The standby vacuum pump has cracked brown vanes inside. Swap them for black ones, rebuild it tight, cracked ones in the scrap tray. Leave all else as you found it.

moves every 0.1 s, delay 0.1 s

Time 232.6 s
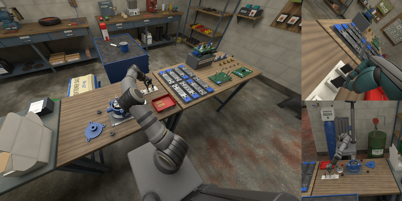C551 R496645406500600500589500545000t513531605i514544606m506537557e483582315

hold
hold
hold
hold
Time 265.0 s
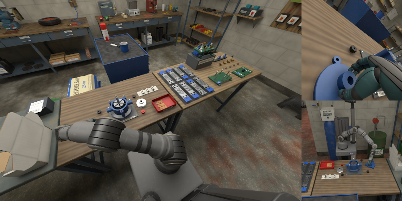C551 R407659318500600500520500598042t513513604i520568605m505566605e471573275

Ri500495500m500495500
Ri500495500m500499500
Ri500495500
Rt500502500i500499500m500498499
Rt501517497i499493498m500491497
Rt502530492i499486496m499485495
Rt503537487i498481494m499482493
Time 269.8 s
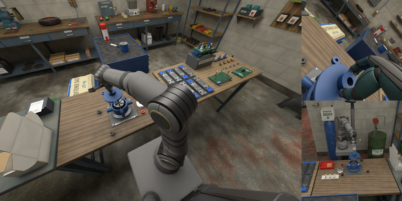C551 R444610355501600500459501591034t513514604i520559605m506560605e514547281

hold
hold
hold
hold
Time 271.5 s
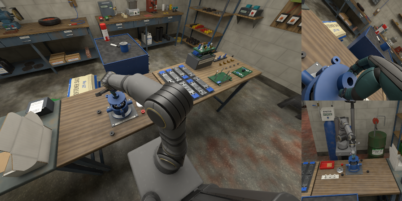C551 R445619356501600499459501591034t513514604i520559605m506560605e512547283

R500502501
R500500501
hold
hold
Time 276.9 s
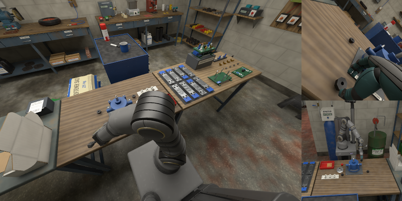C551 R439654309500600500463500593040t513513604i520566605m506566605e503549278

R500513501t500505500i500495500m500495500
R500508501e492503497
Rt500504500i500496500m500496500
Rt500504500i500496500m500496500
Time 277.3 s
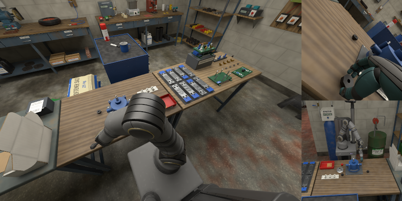C551 R439660309500600500463500593032t513517604i520562605m506562605e499551278

Rt500504500i500496500m500496500
Rt500504500i500496500m500496500
Rt500499500i500496500m500501500
Rt500503499i500499500m500499500
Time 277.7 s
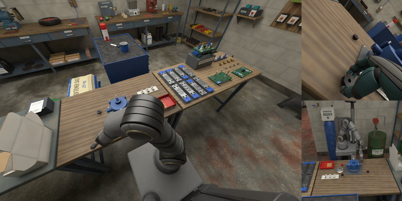C551 R439660309500600500463500593026t513520605i520558605m506559605e498551277

Rt501510498i499497499m500496499
R501499501t501513497i499497499m500494498
R501495501t501510498m500496499
R501489501t501510498i500496499m499495498
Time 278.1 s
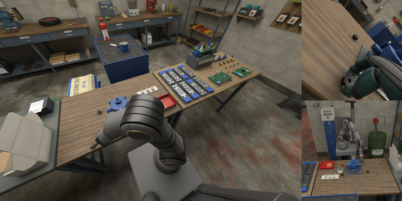C551 R439660309500600500463500593024t513521604i520557605m506558605e499551277

R501485501
R501484501
R501486501t500510498
hold
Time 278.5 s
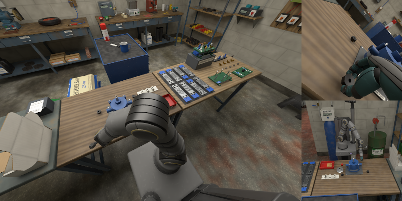C551 R439656309500600500463500593024t513522604i520557605m505558605e502550277

hold
hold
R500499500
hold
R500498501500499500500
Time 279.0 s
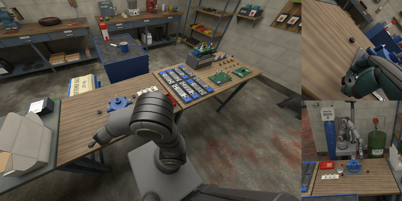C551 R439654309500600500463500593023t513522604i520557605m505558605e504549277

R497489506500495501500
R494480512500490501500
R489473522500480500500
R485470530500471500500
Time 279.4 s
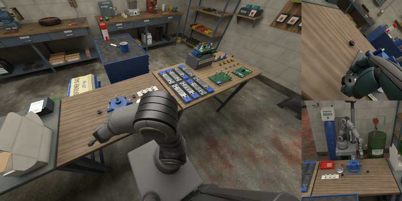C551 R438651311500600500456500590023t513522604i520557605m505558605e506549277

R484471534500466500500
R487475532500467501500
R490480528501470501500i499495499
R492483525501473501500
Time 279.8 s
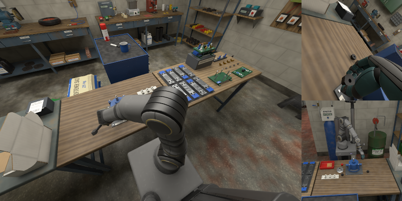C551 R433642321501600499428502569023t513522604i520557605m505558605e510547279

R494485523501474501500
R495485522501474500500i499496499m501495499
R498485522500470500500
R500484522500466501500e507505528
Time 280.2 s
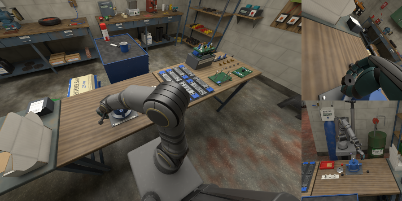C551 R431638327501600500413501549023t513522604i520557605m505558605e512548284

R502483522499462502500
R509481522499456502500t501510497i500495499
R519479522499447501500t501512497m499494498
R532479519500440501500t501514496i499494498m499493497
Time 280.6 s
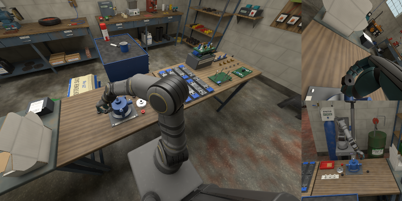C551 R432632335501600499400501504023t513522604i520557605m506559605e514550293

R544481514500436501500i499493498m499492497
R551486509500439501500t502516496i499492498m500491497
R552492504500446500500
R543500501499459499500
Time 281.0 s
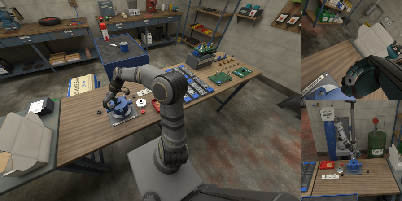C551 R445626339500600500420500440023t513522604i520556605m505558605e516554304

R529507499499473499500
R516510499
R507507500500494499500t501513496i499493498m500493498
R503504500t501511497i499495499m500494498
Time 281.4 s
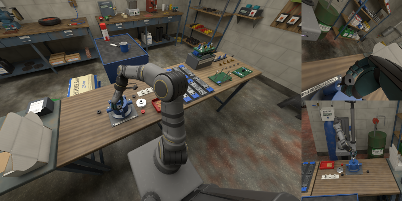C551 R454628339500600499442499419023t513522604i520556605m506558605e518556308

hold
hold
hold
hold
Re494498496
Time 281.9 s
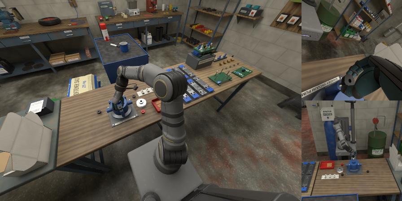C551 R455629338501600500443500418023t513522604i520557605m506558605e518556309

Re489497492
Re485496489
Re485496489
Re486497489
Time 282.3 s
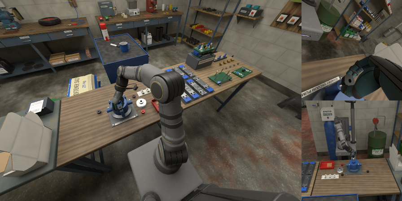C551 R455629338501600499443500418023t513522604i520557605m506558605e515555307

R501500501
R500501501501500501500
R501503501
R501505500
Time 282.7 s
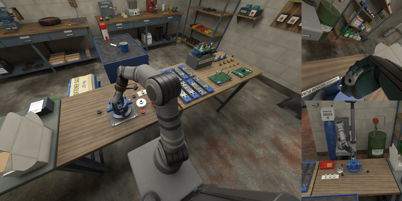C551 R455629339500600500443500418023t513522604i520557605m506558605e512554304

R501506500
R500506500
R500505501
R500505500
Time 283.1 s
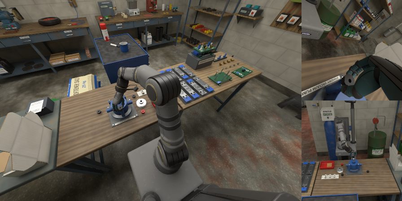C551 R455631339500600500443500418023t513522604i520557605m506558605e512555304

R500504500500517500500t502512497
R500502499500541500500
R499501499500562500500t502514497i499494499m499494499
R499501499500573500500t502516495i499493498m499493498
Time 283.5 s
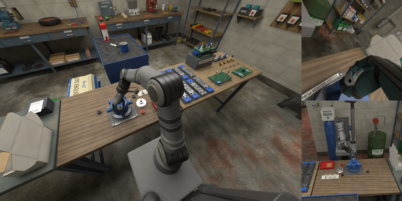C551 R455632338500600501424501434023t513521604i520556605m506557605e513553302

R499501500500577500500t502517495
R500501500500578500500t502518495
R500501500500572501500
R500501500500562501500
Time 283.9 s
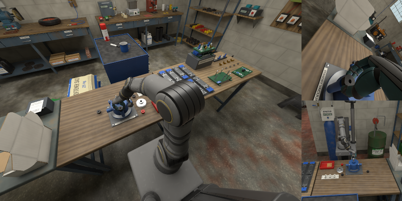C551 R454632338502600500401502513022t512521604i520555605m505557605e518547284

R500501500500553502500
R499500501501548502500e493500471
R499500501501545502500
R499500501501544501500
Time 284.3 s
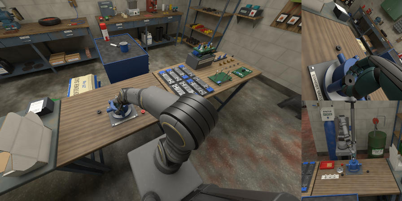C551 R454632338501600499422501562022t512522604i520556605m505558605e521546273

R499500501500543500500t503514496
R499500501500550500500t503511497i499495499m500493498e447521453
R499500502500561500500t504513497i499494499m500492498
R500502502500570500500t503515496i499493498m500491497
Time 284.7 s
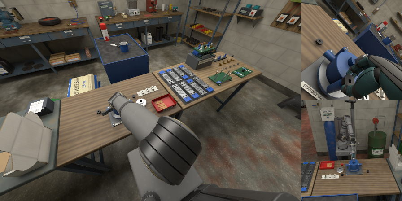C551 R454631338500600500469500595022t513522604i520556605m505558605e510549261

R500503502500575500500
R500503502500577500500t502516495i499492498m500490497
R501502501500578500500
R501502501500578500500t501508498i499497499m500496499
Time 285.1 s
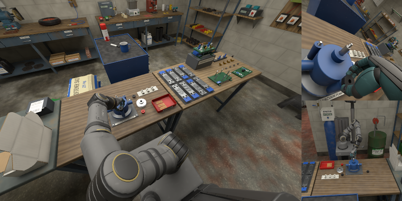C551 R454631339500600500550500587021t514523604i520555605m506558605e486565249

R501501501499578500500t500499500i500501500m499500500
R501501500499561500500i500501500m500501500
R502500499t500498500i500501500m500501500
R502499498500500500500t500498500i500502500m500502500
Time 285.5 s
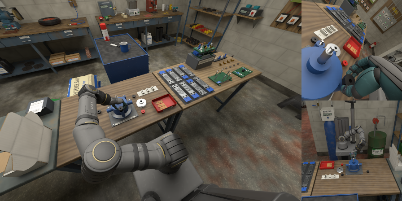C551 R454632339500600500597500526025t513521604i521557605m506560606e469579260

R502498499500468500500t500496500i500503500m500503500
R501498499500445500500t500493500i499507500m500506499e531471462
R501498500500432500500t500494500i499507500m500503499
R501499501500426500500i499504500
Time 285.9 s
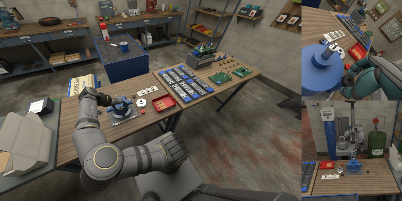C551 R454632339500600500583500555035t513516604i520562605m506564605e472577256

R501500501500424500500i500501500
R501500500501423500500
R500500500501423500500
R500501500501429500500
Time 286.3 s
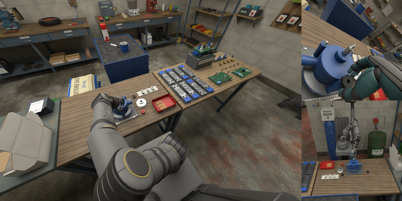C551 R454631339499600499513501599039t513514604i520565605m506565605e491561250

R500503500501437500500e567465551
R500504500500445500500e552478549
R500504501500450499500e538488543
R501503502501453499500
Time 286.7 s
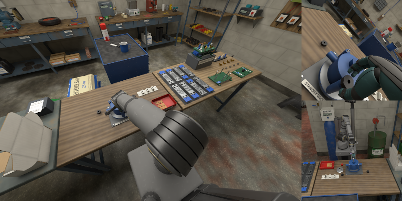C551 R454631338499600499445500583039t513514604i520565605m506565605e513547264

R501502502501455499500
R501501502501454500500
R500500502501445500500
R499499502501435501500
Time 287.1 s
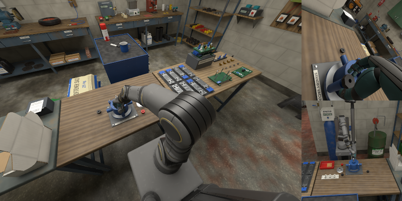C551 R454632338501600499414501551039t513514604i520565605m506565605e520546275

R499499502500427502500
R500499501500424502500
R502499501500423501500
R502500501500423501500t499503500i500497500m500498500
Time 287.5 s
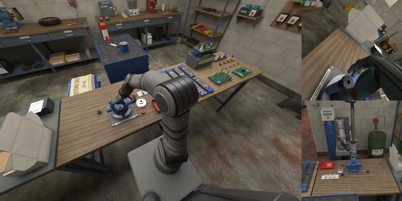C551 R454631338500600500405500468039t513514604i520565605m506565605e518548290

R502500501500424500500t499505500i500495500m500496500
R502500501499428500500i500495500m500496500
R502500501499448500500t500504500i500495500m500496500
Rt500504500i500495500m500496500
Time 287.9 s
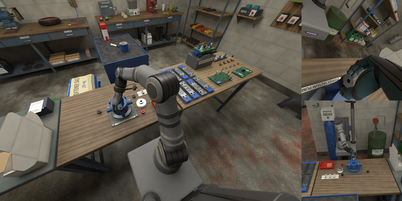C551 R454632338500600500453500412031t512517604i520561605m506561605e512557308

R501499500500489500500t500499500i500495500m500496500
Ri500495500m500496500
Ri500501500m500496500
Ri500501500m500496500
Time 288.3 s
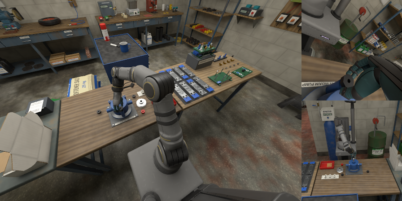C551 R454631339500600500477500403027t513517605i520556606m506557605e509560312

R500500501500513500500t500504499i500497499m500499499
R500501501500536500500t501510498i499493498m499497498
R500502501500557500500
R500501501500570500500t501511499i499494499m500496499
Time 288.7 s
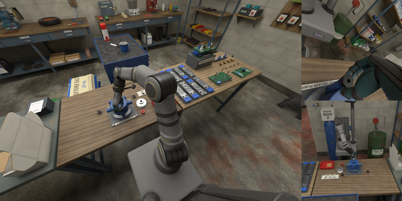C551 R454632338500600500457500410025t512518604i520555605m505556604e510558310

R500501501500575500500t501511498i499494499m500496499
R501500501500577500500t502512498m500496499
R501501501500577500500t502514497i499494499m500495499
R501501501500577500500t503516496i499493498m500495498
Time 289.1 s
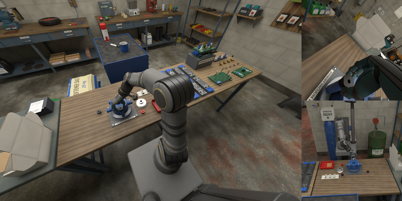C551 R454632339501600500408501461024t511518604i520554605m505555604e517550295

R502501501500571501500t503516496m500494498
R501500501500561501500
R501500500501552501500i498492498e498499465
R500500500501547501500
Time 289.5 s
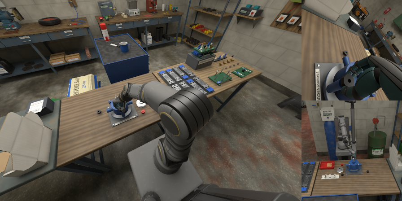C551 R454632339501600499409501540023t511520604i521555605m506556605e520546277

R500499500501547501500e476505462
R499499500500547501500
R500500500500550500500
R500500500500557499500
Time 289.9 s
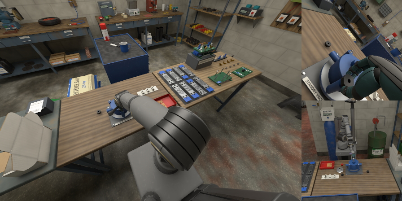C551 R454632339499600500448500585023t512520604i520555606m506556605e515547265

R500501501500566498500e423550447
R500501500500573499500t504513497i498490497m499491497
R500501500500576499500
R501501500500577500500
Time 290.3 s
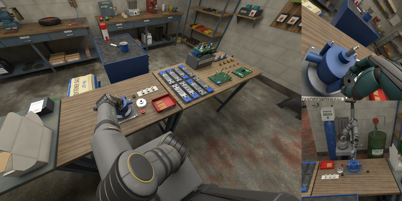C551 R454632339499600500519500598023t512520604i520555606m505556605e492560248

R500501499500573500500
R500501499500553499500e466526527
Re487504522
R500500499499515500500t501510498i499493498m500495498
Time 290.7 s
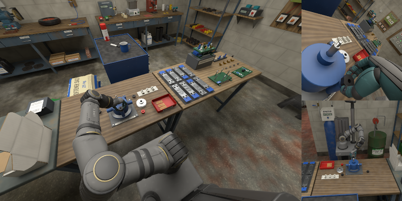C551 R455632339500600501580499560023t513520604i520555606m505556605e474577251

R500500500499527501500t500504499i500498499m500498499
R499499500499543501500t499500500i500501500m500501500
R499499500499539500500t500499500i500501500m500501500
R500499500499518500500t500498500i499502500m500502500
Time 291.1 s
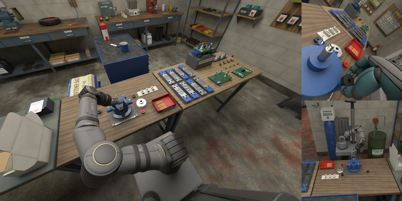C551 R455632339500600500595500530025t513519604i520557606m505557605e470578259

R500499500500485500500t500497500i499502500m500502500
R500498500500458500500t500494500i499507500m500506500
R500498500500439500500t500496500i500508499m500507500e535468460
R501498500500429500500m500505500
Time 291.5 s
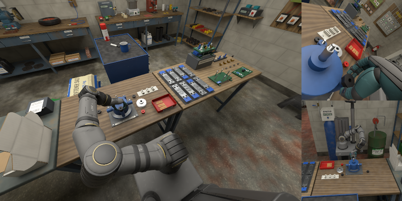C551 R454632339500600500589500545034t513515604i519562606m505562605e470578258

R501499500500425500500i501502500
R501500500500424500500
R500500501501424500500
R500500501501426500500i500499500
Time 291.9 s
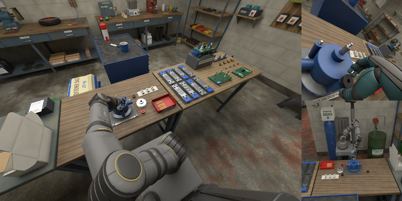C551 R454631339500600499526501596039t513514604i520566606m505565605e487564249

R500501500501433500500
R500503500501442500500
R500504500500448500500
R500505501500453499500
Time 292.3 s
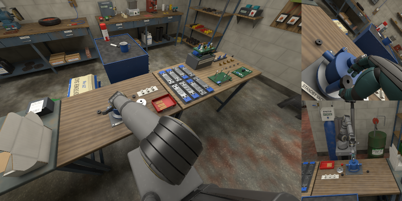C551 R454631339499600500454500589039t513514604i520565605m505565605e511548261

R501505501500455499500
R501503502501457499500
R501500502501454500500
R500499502501444501500
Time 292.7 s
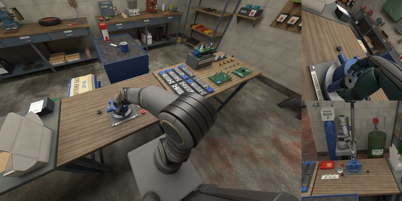C551 R454632338501600499417501556039t513514604i520565605m505565605e520546274

R499498502501434501500
R499498502501427502500
R500499502500425502500e488516559
R501499501500424501500
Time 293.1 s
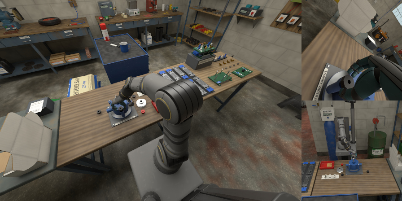C551 R454632339501600500401501487039t513514604i520565605m505565605e518547286

R502500501499424501500t500503501i500496500m500496500
R502500501500424500500t500504501i500495500m500495500
R502500500499431500500t500505500i500495500m500495500
R502500501500453500500t500505500i500494500m500495500
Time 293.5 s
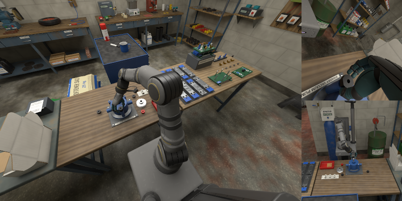C551 R454632338500600501446500416032t513516605i520561605m505561605e513554304

Rt499505500i500495500m500495500
R500499500500491500500t499500500i500494500m500495500
R500499500i500499500m500495500
Rt500506499i500497499m500498499
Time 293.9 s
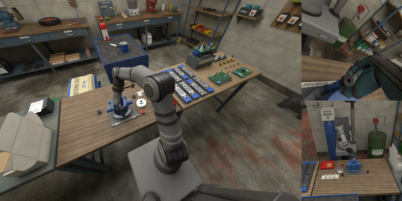C551 R454632339500600500474500403026t513518605i520557606m505556606e509559311

Rt501514497i499495498m500497498
R501500501500501500500t501517496i499493498m500496498
R500499500500517500500t501514497i499494499
R500499499500541500500
R500499499500561500500t502512497
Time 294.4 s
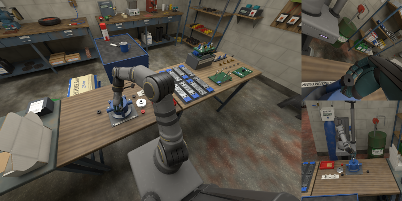C551 R454632339500600500471500404024t512520605i520556605m505556605e509559311

R500499500500571500500t502513497i499494498
R500499500499575500500t503515496i499494498m500495498
R500499500500576500500t503518496i499493498
R501499500500577501500t503519495m500495498
